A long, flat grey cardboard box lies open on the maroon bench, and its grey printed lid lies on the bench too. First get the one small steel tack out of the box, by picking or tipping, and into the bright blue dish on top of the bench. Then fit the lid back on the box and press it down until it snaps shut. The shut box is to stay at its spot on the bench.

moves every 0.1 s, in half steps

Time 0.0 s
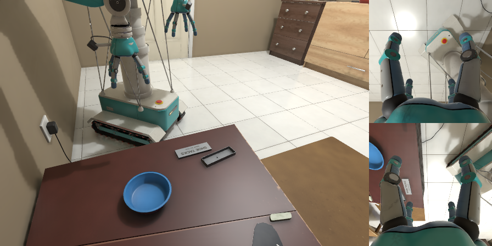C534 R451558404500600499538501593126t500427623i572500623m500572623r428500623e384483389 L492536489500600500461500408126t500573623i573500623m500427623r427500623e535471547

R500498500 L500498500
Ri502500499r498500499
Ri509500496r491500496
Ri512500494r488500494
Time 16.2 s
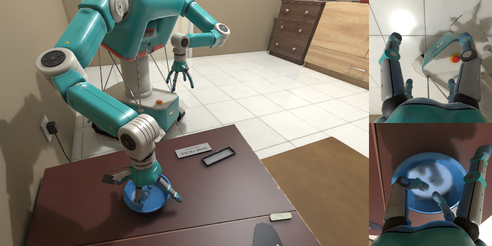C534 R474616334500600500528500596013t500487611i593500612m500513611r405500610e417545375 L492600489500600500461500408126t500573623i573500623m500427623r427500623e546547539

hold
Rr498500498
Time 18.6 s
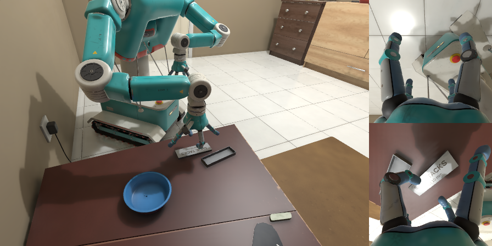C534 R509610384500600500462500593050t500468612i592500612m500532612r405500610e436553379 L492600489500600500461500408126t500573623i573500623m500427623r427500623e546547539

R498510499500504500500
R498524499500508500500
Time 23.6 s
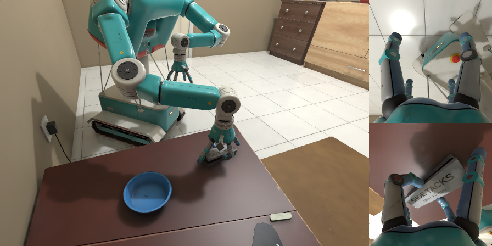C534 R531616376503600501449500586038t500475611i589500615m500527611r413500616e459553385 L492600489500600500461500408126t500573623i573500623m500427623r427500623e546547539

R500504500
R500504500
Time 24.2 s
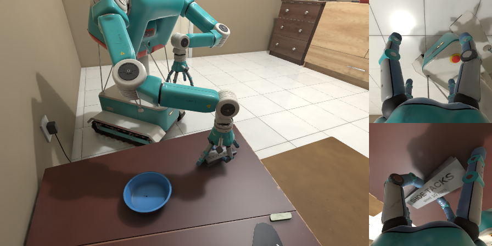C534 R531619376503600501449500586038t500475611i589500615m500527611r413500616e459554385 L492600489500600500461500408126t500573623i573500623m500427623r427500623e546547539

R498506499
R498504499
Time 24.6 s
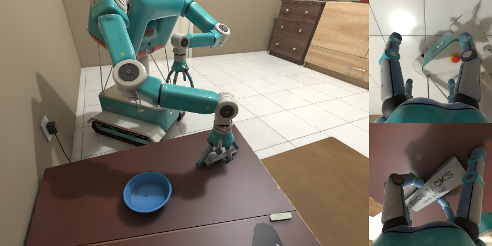C534 R531620376503600501449500586038t500475611i589500615m500527611r413500616e459554386 L492600489500600500461500408126t500573623i573500623m500427623r427500623e546547539

hold
hold
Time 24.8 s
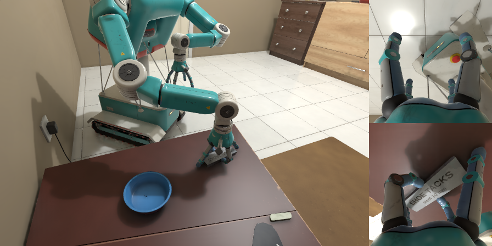C534 R531620376503600501449500586038t500475611i589500615m500527611r413500616e459554386 L492600489500600500461500408126t500573623i573500623m500427623r427500623e546547539

Rt500501500m500497499
Rt500500501m500499500
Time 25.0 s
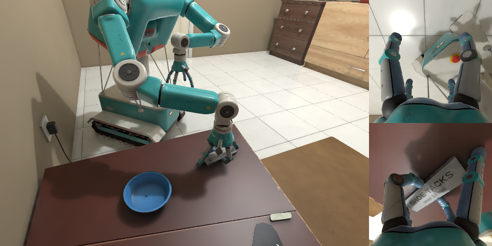C534 R531620376503600501449500586038t500475611i589500615m500527611r413500616e459554386 L492600489500600500461500408126t500573623i573500623m500427623r427500623e546547539

Rt500498500m500501500
R498498499t500497500m500503500
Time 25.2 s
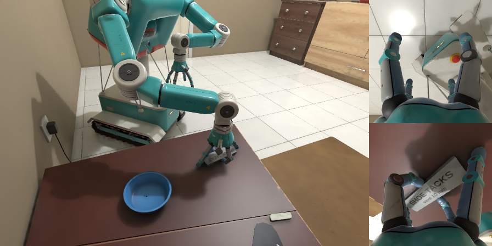C534 R531620376503600501449500586040t500474612i589500615m500527611r413500616e459554386 L492600489500600500461500408126t500573623i573500623m500427623r427500623e546547539

Rt500497499m500503500
hold
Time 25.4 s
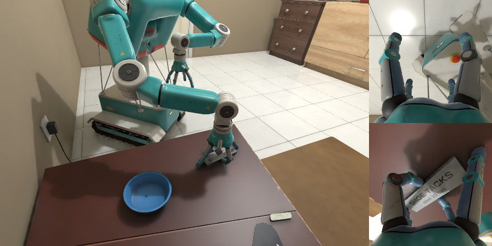C534 R531621375503600501449500586042t500473612i589500615m500528611r413500616e459554386 L492600489500600500461500408126t500573623i573500623m500427623r427500623e546547539

Rt500498500i503500498m500501500r496500497
Ri505500496r494500495
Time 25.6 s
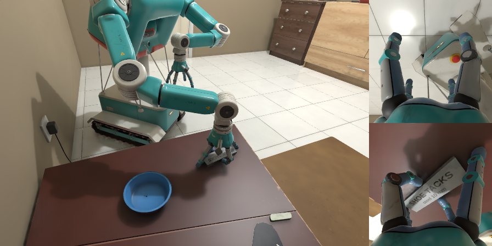C534 R531621375503600501449500586045t500471611i589500615m500530611r413500616e459554386 L492600489500600500461500408126t500573623i573500623m500427623r427500623e546547539

R500494500i504500497r493500495
R501488502i504500497r494500495
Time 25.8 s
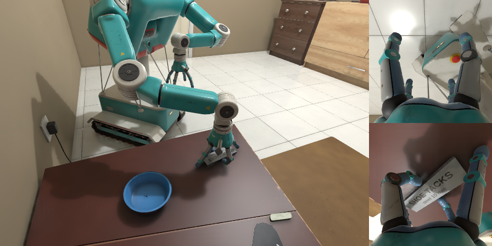C534 R531620375503600501449500586046t500470611i592500613m500530611r408500612e459554386 L492600489500600500461500408126t500573623i573500623m500427623r427500623e546547539

R503482503499500502500i504500497
R503482503498500506500
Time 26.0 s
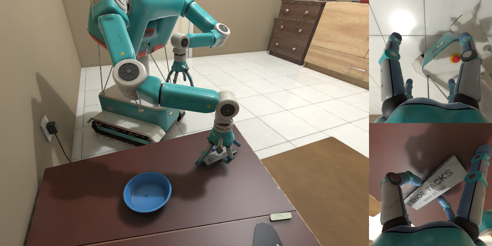C534 R531619376502600501449500586046t500470611i593500611m500530611r405500610e459554385 L492600489500600500461500408126t500573623i573500623m500427623r427500623e546547539

R501486504i503500497
R501492502498500501500
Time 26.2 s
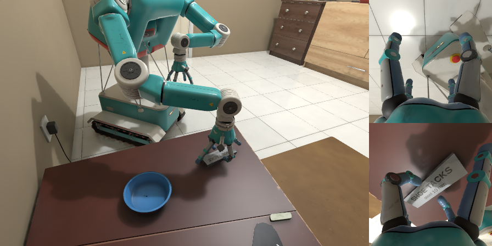C534 R531618376500600501449500586046t500470611i595500610m500530611r405500610e460553385 L492600489500600500461500408126t500573623i573500623m500427623r427500623e546547539

Rr499500499
hold
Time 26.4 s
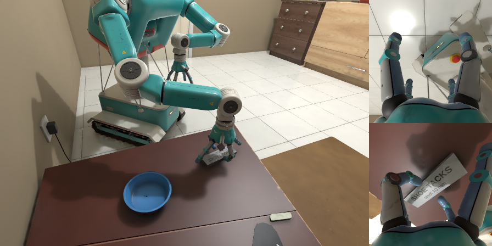C534 R531618376500600500449500586046t500470611i596500609m500530611r405500610e460553385 L492600489500600500461500408126t500573623i573500623m500427623r427500623e546547539

Rt500507500m500491500
Rt500510500m500489500
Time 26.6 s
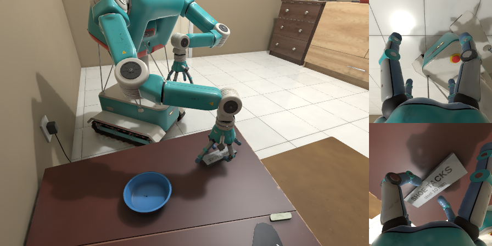C534 R531618376500600500449500586046t500470611i596500608m500530611r405500610e460553385 L492600489500600500461500408126t500573623i573500623m500427623r427500623e546547539

Rt500507500m500492500
Rt500505500m500494500
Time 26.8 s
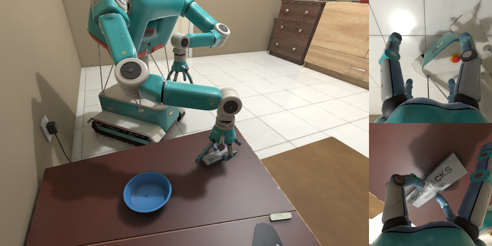C534 R532618376500600500449500586030t500478611i596500608m500522612r405500610e460553385 L492600489500600500461500408126t500573623i573500623m500427623r427500623e546547539

Rt500499499m500499499
Rt500501499i498500502m500496498r500500499
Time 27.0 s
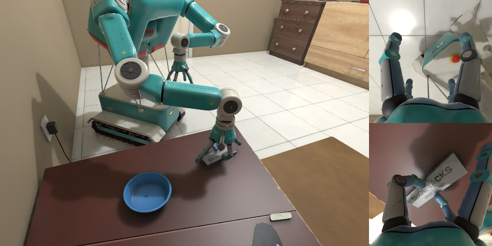C534 R532618376500600500449500586027t500479612i596500608m500520612r405500610e460553385 L492600489500600500461500408126t500573623i573500623m500427623r427500623e546547539

Rt500502500i501500500m500499500r498500498
Rt500501500i500500501m500497499r498500498
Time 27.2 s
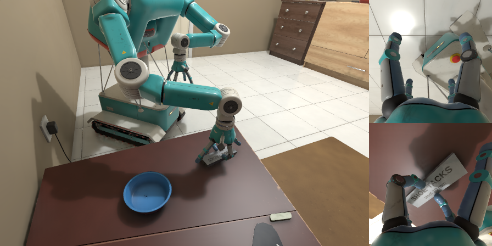C534 R532618376500600500449500586026t500479611i596500609m500518610r407500611e460553385 L492600489500600500461500408126t500573623i573500623m500427623r427500623e546547539

Rt500502499i496500503m500496498r500500499
Rt500501500i499500500m500499500r497500497
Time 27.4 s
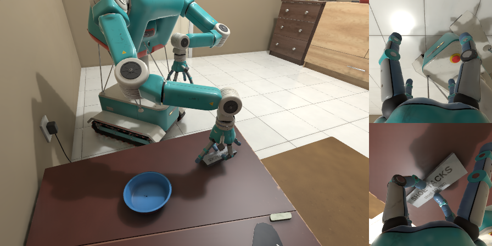C534 R532618376500600500449500586023t500480611i595500610m500517610r407500611e460553385 L492600489500600500461500408126t500573623i573500623m500427623r427500623e546547539

R498498499i501500499m500501501
R498502499r494500495
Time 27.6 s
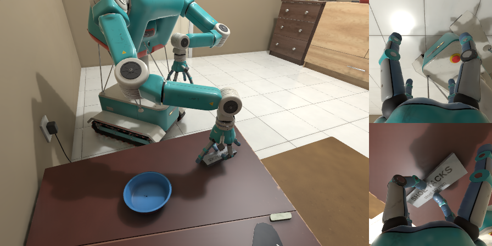C534 R531618376500600500449500586022t500481611i594500610m500516610r408500612e460553385 L492600489500600500461500408126t500573623i573500623m500427623r427500623e546547539

R499506502m500502501
R499508502r497500497
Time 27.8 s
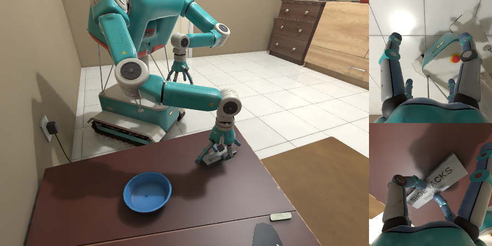C534 R531618376500600500449500586023t500481611i596500609m500518611r406500611e461553386 L492600489500600500461500408126t500573623i573500623m500427623r427500623e546547539

R500508500
R499510502r499500499
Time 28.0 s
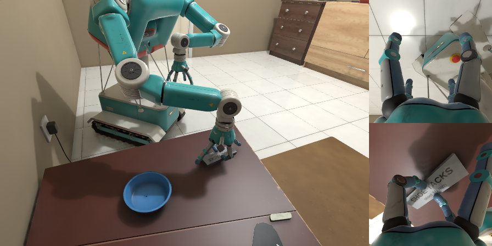C534 R531619376500600500449500586023t500482610i596500609m500518610r405500609e461553386 L492600489500600500461500408126t500573623i573500623m500427623r427500623e546547539

R498510501r498500498
hold
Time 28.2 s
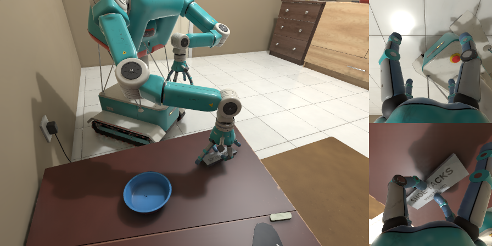C534 R532619376500600499449501586023t500482610i596500609m500518610r406500610e461554386 L492600489500600500461500408126t500573623i573500623m500427623r427500623e546547539

Rt500502500i498500502m500497499r499500499
Ri495500504r502500501
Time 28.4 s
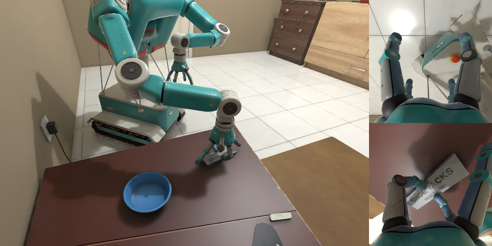C534 R532619376500600500449501586023t500482610i596500609m500518610r406500611e461554386 L492600489500600500461500408126t500573623i573500623m500427623r427500623e546547539

Rr503500502
R497498503i495500504r503500502
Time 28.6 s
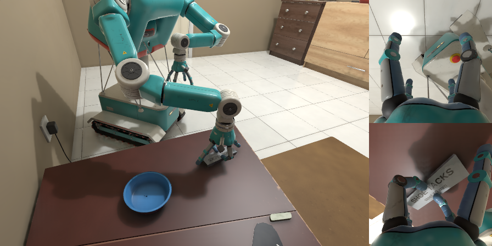C534 R532619376501600499449501586020t500483609i592500612m500516608r409500613e461554386 L492600489500600500461500408126t500573623i573500623m500427623r427500623e546547539

R497480503i495500504r501500501
R500450500t500499501i496500503m500501501r498500499
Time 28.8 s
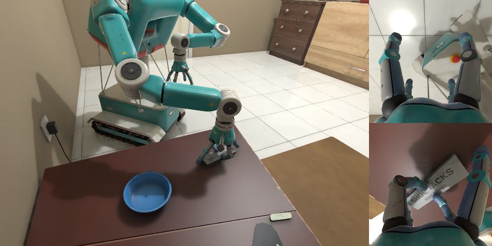C534 R531619376500600500449500586019t500484609i591500613m500516609r412500616e460553385 L492600489500600500461500408126t500573623i573500623m500427623r427500623e546547539

R501422498t500494501i501500499m500506502r495500496
R500412500t500488501i506500495m500512502r494500495
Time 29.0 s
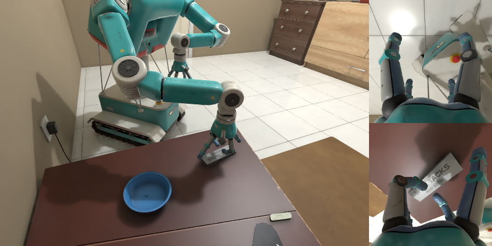C534 R531610376500600499449501586021t500482610i588500615m500517609r411500615e459550383 L492600489500600500461500408126t500573623i573500623m500427623r427500623e546547539

R500410500t500487502i508500494m500514502r494500495
R500420500502500501500r494500495
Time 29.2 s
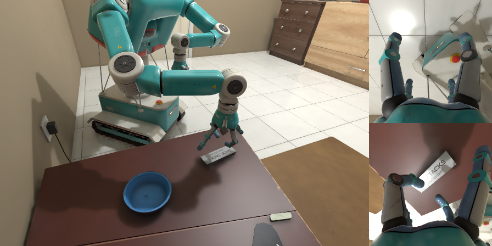C534 R531600376500600499449501586037t500474611i593500611m500525611r410500614e459547381 L492600489500600500461500408126t500573623i573500623m500427623r427500623e546547539

R499440502r494500495
R499464502t500499500m500502500r495500495
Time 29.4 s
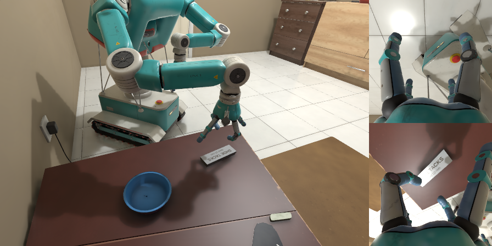C534 R531595376500600500449500586046t500470612i596500609m500529611r407500612e459544379 L492600489500600500461500408126t500573623i573500623m500427623r427500623e546547539

R500482500t500500499r497500497
hold
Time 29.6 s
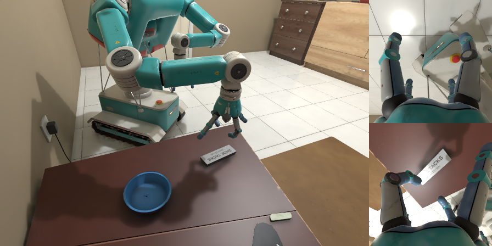C534 R531592376500600500449500586047t500470612i596500609m500530611r406500610e459544379 L492600489500600500461500408126t500573623i573500623m500427623r427500623e546547539

hold
Rr498500498
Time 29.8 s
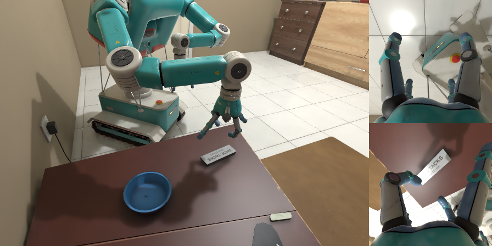C534 R531591376500600500449500586047t500470611i596500609m500530611r406500611e459544379 L492600489500600500461500408126t500573623i573500623m500427623r427500623e546547539

hold
Rr498500498
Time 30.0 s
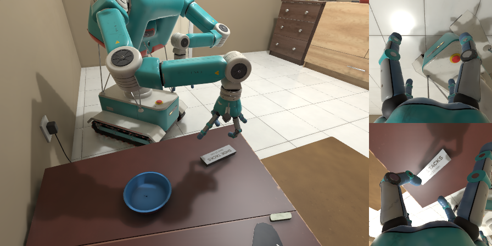C534 R531591376500600500449500586047t500470611i596500609m500530611r407500611e459544379 L492600489500600500461500408126t500573623i573500623m500427623r427500623e546547539

hold
Rr498500498
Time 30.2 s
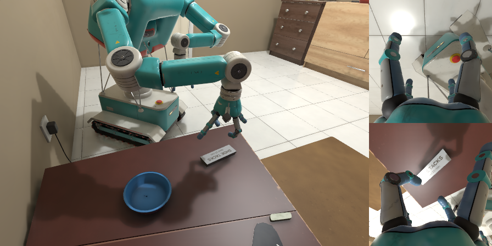C534 R531592376500600500449500586047t500470611i596500609m500530611r407500612e459544379 L492600489500600500461500408126t500573623i573500623m500427623r427500623e546547539

Rr498500498
hold
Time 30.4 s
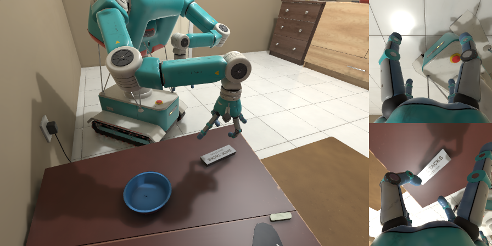C534 R531592376500600500449500586047t500470611i596500609m500530611r408500612e459544379 L492600489500600500461500408126t500573623i573500623m500427623r427500623e546547539

Rr496500496
hold
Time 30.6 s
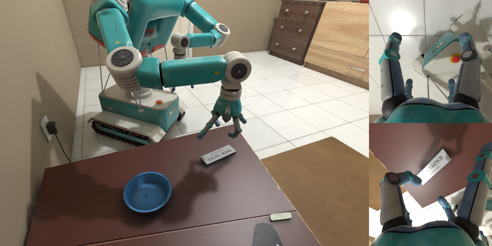C534 R531592376500600500449500586047t500470611i596500609m500530611r408500613e459544379 L492600489500600500461500408126t500573623i573500623m500427623r427500623e546547539

hold
hold
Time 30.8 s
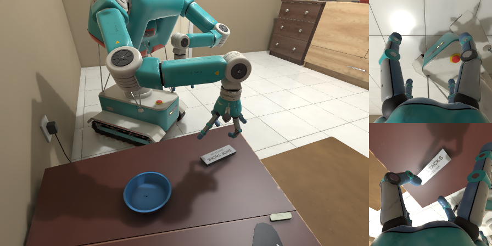C534 R531592376500600500449500586047t500470611i596500609m500530611r408500612e459544379 L492600489500600500461500408126t500573623i573500623m500427623r427500623e546547539

hold
hold
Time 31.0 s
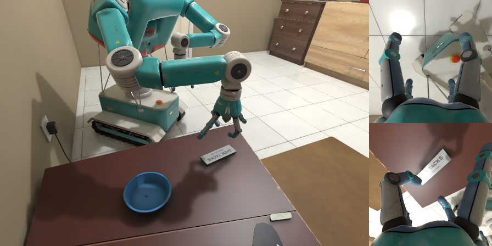C534 R531592376500600500449500586047t500470611i596500609m500530611r408500612e459544379 L492600489500600500461500408126t500573623i573500623m500427623r427500623e546547539

done
